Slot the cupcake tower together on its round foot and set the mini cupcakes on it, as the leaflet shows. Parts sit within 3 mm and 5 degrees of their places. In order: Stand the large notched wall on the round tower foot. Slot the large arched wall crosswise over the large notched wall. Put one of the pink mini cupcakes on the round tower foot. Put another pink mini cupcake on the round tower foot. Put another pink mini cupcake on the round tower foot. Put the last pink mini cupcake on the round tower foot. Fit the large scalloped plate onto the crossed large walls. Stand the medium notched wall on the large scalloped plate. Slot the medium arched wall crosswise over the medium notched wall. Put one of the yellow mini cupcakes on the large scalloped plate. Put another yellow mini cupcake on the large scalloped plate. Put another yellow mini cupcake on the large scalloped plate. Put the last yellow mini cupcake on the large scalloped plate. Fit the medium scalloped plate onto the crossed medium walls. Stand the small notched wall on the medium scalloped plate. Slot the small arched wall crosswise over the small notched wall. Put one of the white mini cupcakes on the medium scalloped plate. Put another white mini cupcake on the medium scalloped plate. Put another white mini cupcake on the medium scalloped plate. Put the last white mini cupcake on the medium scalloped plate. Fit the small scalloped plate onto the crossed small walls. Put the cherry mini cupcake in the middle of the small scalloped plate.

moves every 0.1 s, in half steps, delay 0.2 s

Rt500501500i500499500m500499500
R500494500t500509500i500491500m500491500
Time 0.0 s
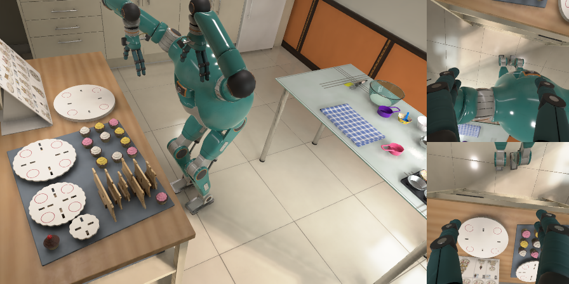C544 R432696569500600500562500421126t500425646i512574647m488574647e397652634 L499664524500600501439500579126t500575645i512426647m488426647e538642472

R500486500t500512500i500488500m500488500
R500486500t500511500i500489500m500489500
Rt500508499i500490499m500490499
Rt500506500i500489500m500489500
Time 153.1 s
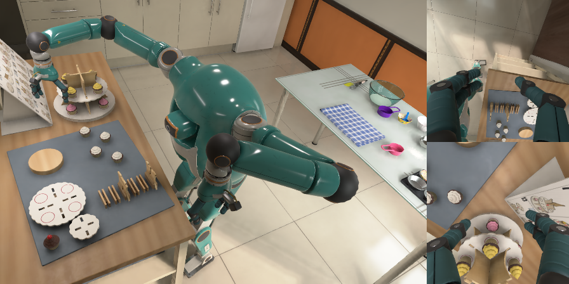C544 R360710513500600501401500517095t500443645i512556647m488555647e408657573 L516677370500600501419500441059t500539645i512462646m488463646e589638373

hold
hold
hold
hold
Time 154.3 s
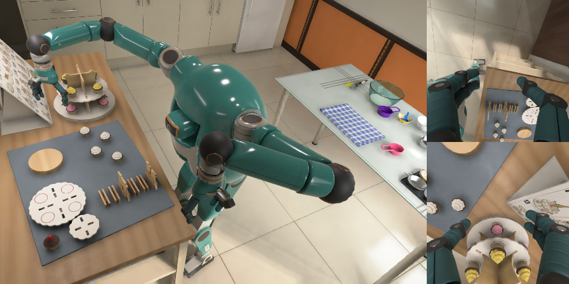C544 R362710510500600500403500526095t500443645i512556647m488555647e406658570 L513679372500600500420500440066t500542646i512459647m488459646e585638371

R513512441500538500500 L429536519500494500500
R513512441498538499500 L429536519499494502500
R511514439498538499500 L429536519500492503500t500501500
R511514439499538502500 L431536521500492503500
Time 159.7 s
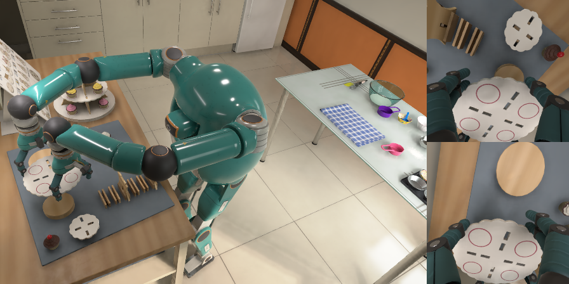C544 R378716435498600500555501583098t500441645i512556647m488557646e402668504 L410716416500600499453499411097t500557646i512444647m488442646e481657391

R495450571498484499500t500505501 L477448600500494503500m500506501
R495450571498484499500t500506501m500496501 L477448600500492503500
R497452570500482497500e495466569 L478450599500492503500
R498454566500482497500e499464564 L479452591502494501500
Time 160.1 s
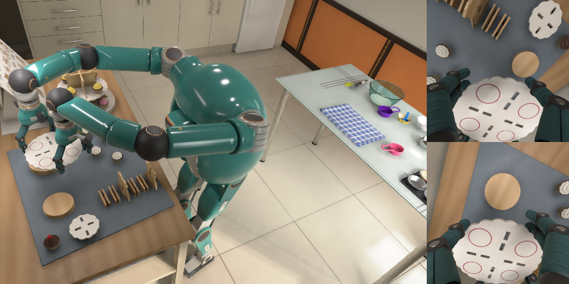C544 R374705451498600499549502587097t500442645i512556647m488557646e398663520 L408705435500600499460499408097t500557646i512444647m488443646e475651402

R502462554500486497500t500507501e501474552 L480458577502496501500m500507501
R507472539500488497500 L483468561500498503500t500496500
R512484517m500495501 L486482535500500503500
Rt500507501 Lm500508501
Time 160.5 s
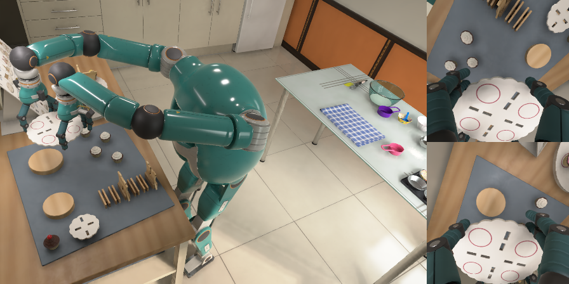C544 R371697466499600499544502590097t500442645i512556647m488557646e397657534 L405697452501600499465499406097t500558645i512444647m488443646e471646417

R515498492m500494501
Rt500508501
R516498490 Lm500509501
Rm500494501
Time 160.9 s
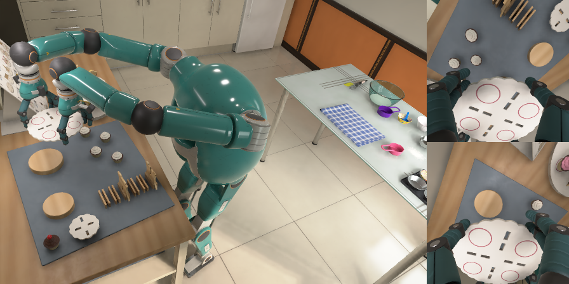C544 R370696468499600499543502590097t500442645i512556647m488557647e398656536 L405695455501600498466499406097t500557645i512444647m488443646e470645421

Lt500495501 B500499499
Rt500508501m500493501 L491498505 B499498499
Rt500509501 B499497498
Lm500509501 B498496497
B498495495
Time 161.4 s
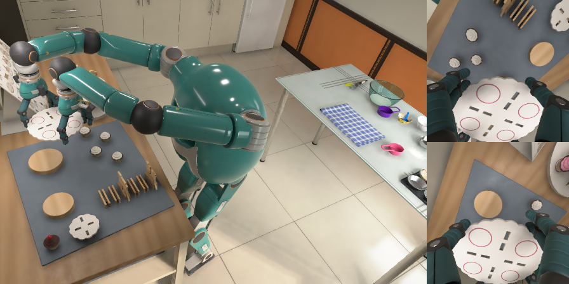C544 R370696469499600499544501590097t500442645i512556647m488557647e398656537 L405695455501600499466499406097t500558645i512444647m488443646e470645421

Rm500492501 Lm500510501 B498494495
Lt500494501 B498493494
Lm500510500 B497492494
Rt500509501 B497492493
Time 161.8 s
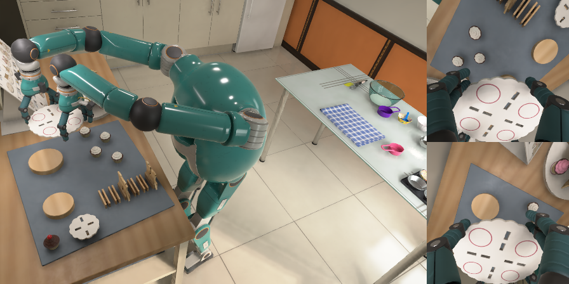C544 R369696473499600499545501589097t500442645i512556647m488557647e398656541 L404695459501600499465499406097t500558645i512444647m488443646e469645424

Rm500491501 B496491493
Rt500510500m500491500 Lm500510501 B496491492
B496490492
Lt500493500 B497490492
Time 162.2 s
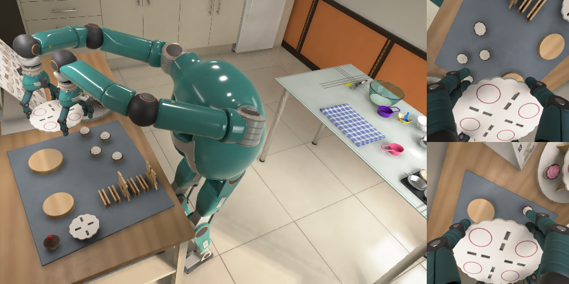C544 R368696480499600499547501588097t500442646i512556647m488557647e398656547 L402695466501600498463499407096t500558646i512444647m488444646e466645429

Rt500510501m500491501 B497490492
B496490492
B496490492
Rm500490501 L492496506m500511502 B496491492
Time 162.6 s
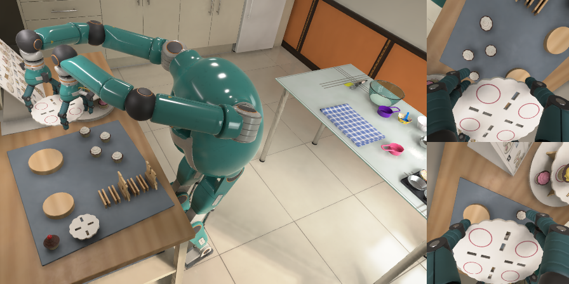C544 R366696489499600499549501587096t500443645i512556647m488557646e398656554 L400695473501600498460499408096t500557645i512444647m488444646e463645435

Lt500493501 B497491492
B497491493
B497492493
Rm500489502 B497493494
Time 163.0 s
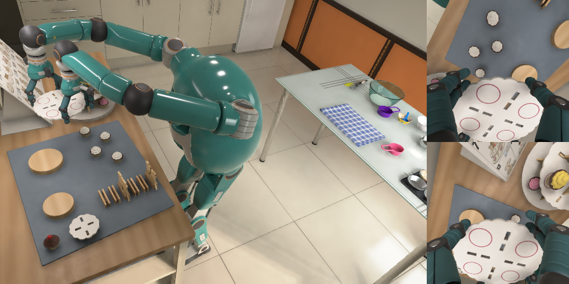C544 R365696496499600499551502586096t500443645i512556647m488557646e398656561 L399695480501600499458499409096t500557645i512444647m488444646e461645440

B498494495
B498495496
Lm500512501 B498495496
Rm500489501 B499496497
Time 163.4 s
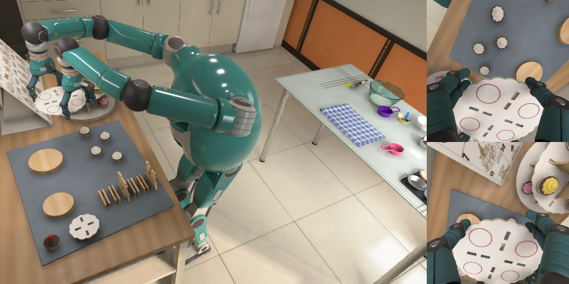C544 R365696502499600499552502585096t500443645i512556647m488557647e399656567 L398695485501600498457499410096t500557645i512444647m488444647e459645445

R516498490498492499500t500510502 B499498498
hold
Rm500489501 Lt500492501 B500499499
Rt500511501
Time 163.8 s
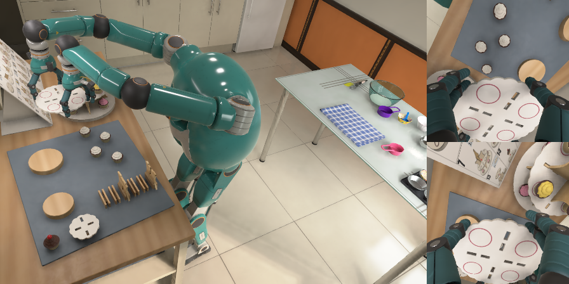C544 R364696505499600499553502585096t500442646i512556647m488556647e399656570 L397695488501600498456499410096t500557645i512444647m488444647e458645447

Rm500488501 B499498498
B498497497
Lm500513501 B498495496
B498494496
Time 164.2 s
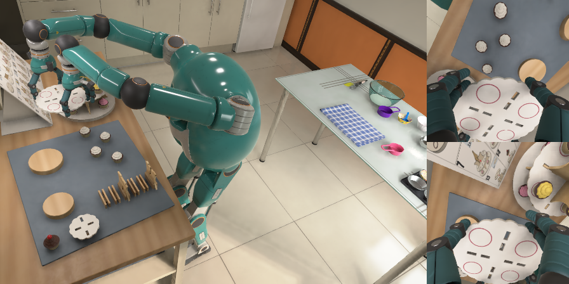C544 R364696506499600499553502585096t500442646i512556647m488556647e399656571 L397695488501600499456499410096t500557645i512444647m488444647e458645447

Rt500512500 B498494495
B498493494
B497492494
B497492493
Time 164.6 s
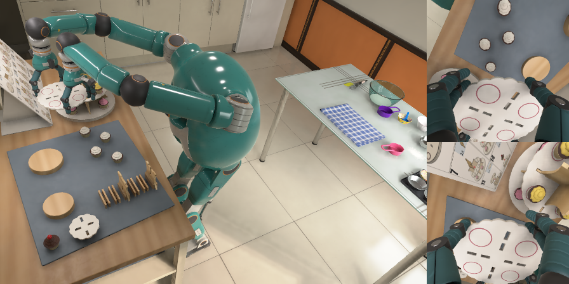C544 R364696511499600499554502584096t500443646i512556647m488556647e399656574 L396695493501600498454499411096t500557645i512444647m488444647e457645451

B496491493
B496490492
B496490492
B497490492
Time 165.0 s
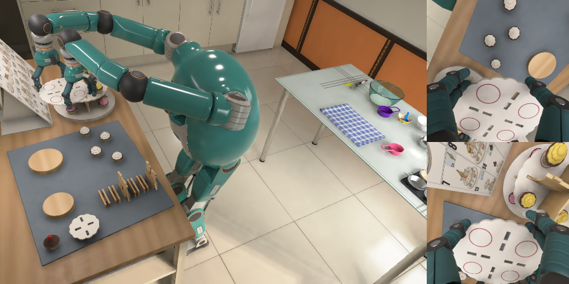C544 R363696517498600499556502583096t500443645i512556647m488556647e400656581 L396695499500600498453499412096t500557645i512444647m488444647e455645456

Lm500514501 B497490492
B496490491
Rm500487501 B496490491
B496491492
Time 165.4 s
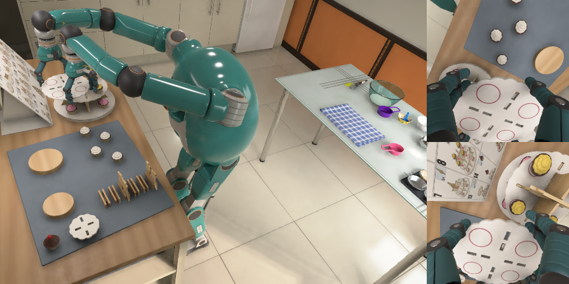C544 R362696526498600499558502581096t500443645i512556647m488556647e401656588 L394695507500600498450499413096t500557645i512444647m488444647e453645462

B497491493
B497491493
Rm500487501 Lt500492501 B497492493
Rm500487500 B497493494
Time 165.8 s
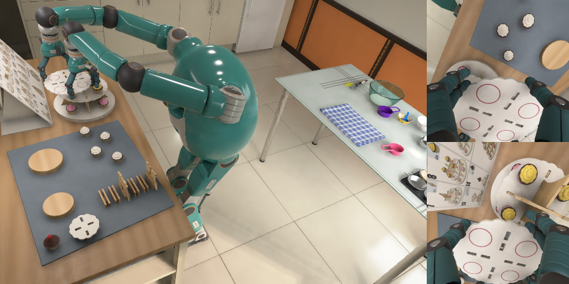C544 R362696533498600499560502580096t500443645i512556647m488556647e402656595 L394695513500600498448499414096t500557645i512444647m488444647e451645468

R514498486 B497494495
B498495496
Rt500512501 B499496496
B499496497
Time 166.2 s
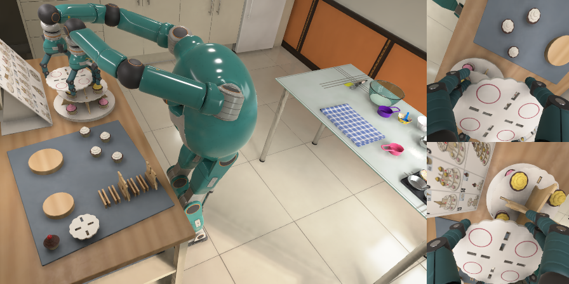C544 R362696540498600499561502579096t500443645i512556647m488556646e403656600 L393695519500600498447499415096t500557646i512444647m488444646e450645472

Lt500491501
Rm500487501 B499499499
B500499499
B500498499
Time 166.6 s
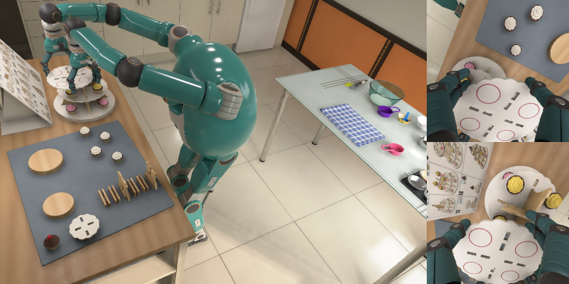C544 R362696543498600499562502579095t500443645i512556647m488556646e404656603 L393695522500600498446499416096t500557646i512444647m488444646e449645474

Lm500514501 B499497498
Rm500487502 B498496496
B498494495
B497493494
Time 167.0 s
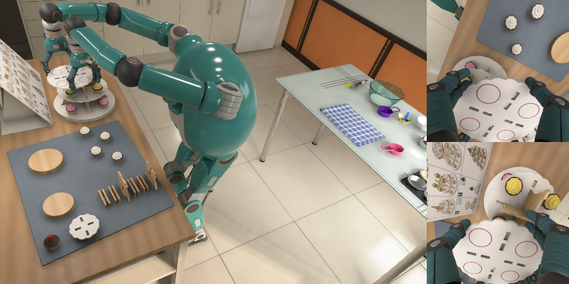C544 R362696544498600499562502578095t500443645i512556647m488556646e404656604 L393695523500600499446499416096t500557646i512444647m488444646e449645475

B497492494
Rm500487501 B497491493
B497491492
B496491492
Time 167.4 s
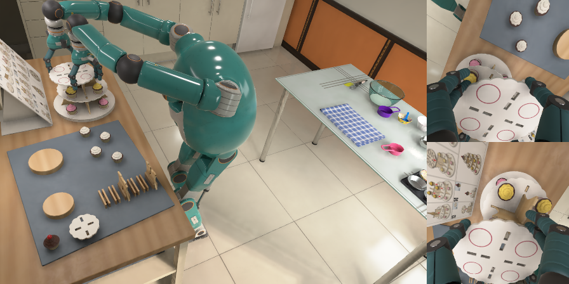C544 R362696549498600499564502577096t500443645i512556647m488556647e405656609 L393695528500600498445499417096t500557646i512444647m488444646e448645479

B496490492
Rt500513501 B496490492
B497491492
B497492493
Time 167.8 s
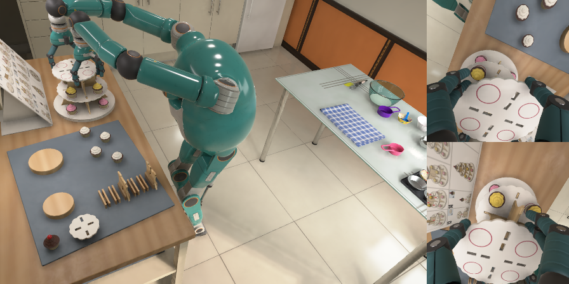C544 R363696558498600499566502576096t500443645i512556647m488556647e407656616 L393695536500600498442499418096t500557646i512444647m488444646e447645485

B497492494
B497493495
B498495495
B499496496
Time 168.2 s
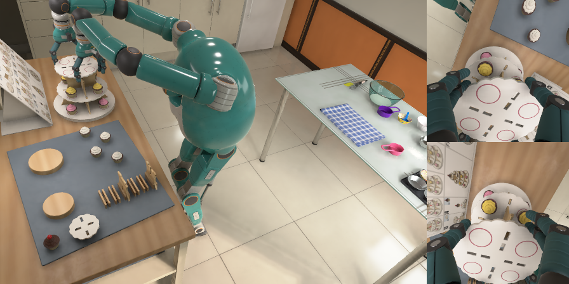C544 R363696564498600499567502574095t500443645i512556647m488556647e409656622 L392695542500600498441499419096t500557646i512444647m488444646e445645491

B499497498
hold
hold
Lt500490500
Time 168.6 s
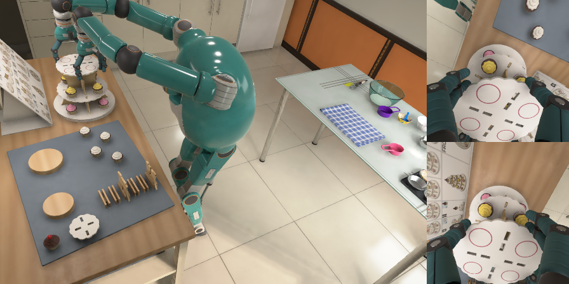C544 R363696568498600499568502574095t500443645i512556647m488556647e409656625 L392695545500600498440499420096t500557646i512444647m488444646e445645494

hold
hold
Lm500515501
Lt500491501
hold
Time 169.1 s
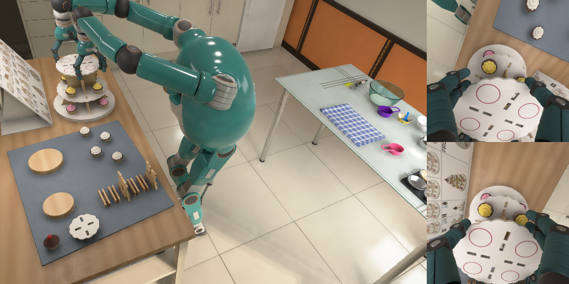C544 R363696568498600499568502574095t500443645i512556647m488556647e409656625 L392695545500600498440499420095t500557645i512444647m488444646e445645494

hold
R512510489498492499500 L494508508
R510522490498490499500m500486500 L497520510502500501500
R510528488t500512501 L496526507
R510526488 L495524506
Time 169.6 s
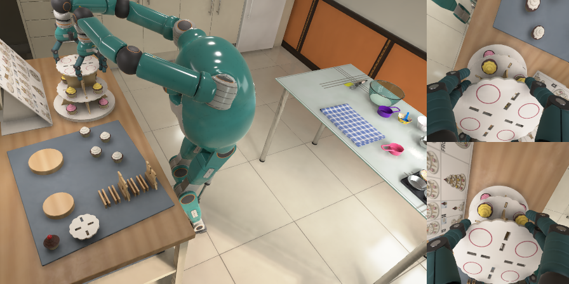C544 R363697568498600499567502574095t500443646i512556647m488556647e410656626 L393697545500600499440499420095t500557645i512444647m488444646e445646493

R510516488m500487501 L493514505
hold
hold
R510506490m500488501 L492506506500504503500
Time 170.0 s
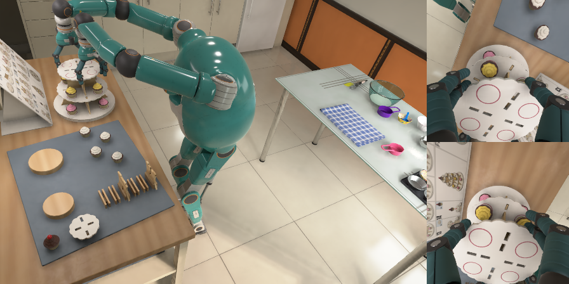C544 R363702568498600499566502575095t500443646i512556647m488555646e410659626 L393701545501600499441499419095t500557645i512444647m488444646e444648492

R510512490500496500500 L492514506501504506500
R510512490 L494516508
R512510489 L493510505
R512510489498494499500t500511501 L492508506m500514501
R510510490m500488502 L492508506
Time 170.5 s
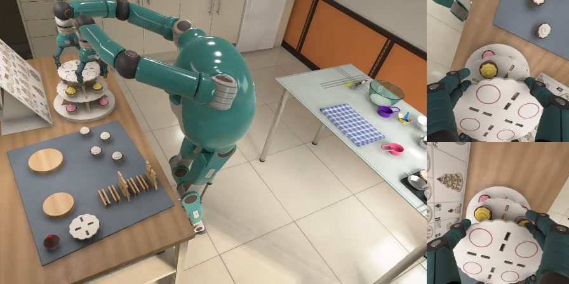C544 R363704568498600499567502574095t500444646i512556647m488555646e410660627 L393703545499600499440498420095t500557645i512444647m488445646e444649491

R510510490 L494508508t500492502
R510510488 L493506505
Rm500488501 L493502505t500492501
Lm500513501
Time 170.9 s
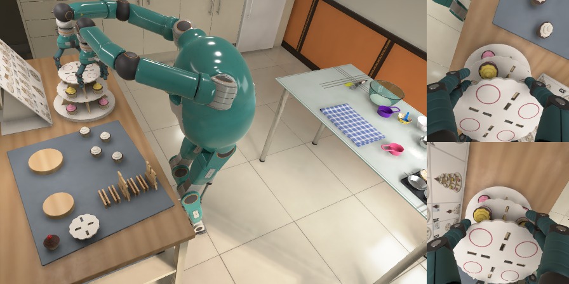C544 R363706569498600499567503574095t500444646i512556647m488555647e410661628 L393706546499600499440498420095t500557646i512444647m488445646e444650491

hold
Rt500510501
hold
R508500491m500489501 L497500503
R505500494 L500500500
R501500496500494500500 L501500498
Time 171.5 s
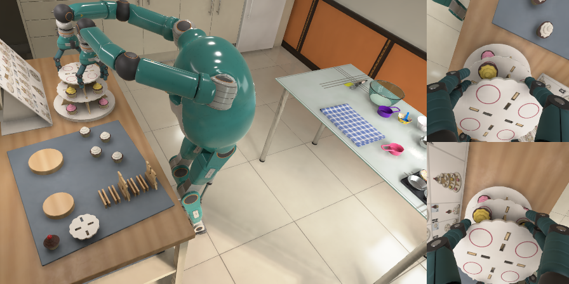C544 R363706568498600499567503574095t500444646i512556647m488556647e410661627 L393706545498600498440498420095t500557646i512444647m488445646e444651491

R497500500t500509500 L505500497
R492500506t500507500m500491500 L509500492m500509501
R488500511t500504500m500495500 L512498489t500496500m500505501
R491500508t500500499m500499500 L509498492t500500499m500501500
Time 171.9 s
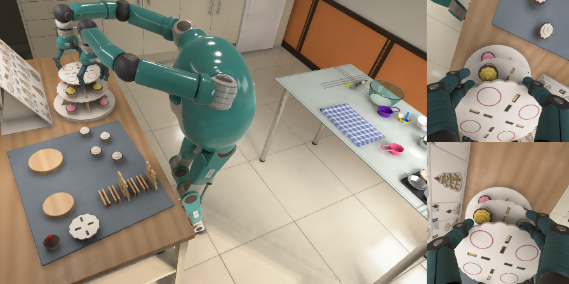C544 R362706569498600498565503576086t500450646i512556647m488549648e410661627 L394706545498600499440498420087t500552646i512444647m488452647e444650489

Rt500494500m500507500 Lt500506499m500493499
Rt500492500m500509500 Lt500507499m500490499
Rt500493500m500508499 Lm500491499
hold
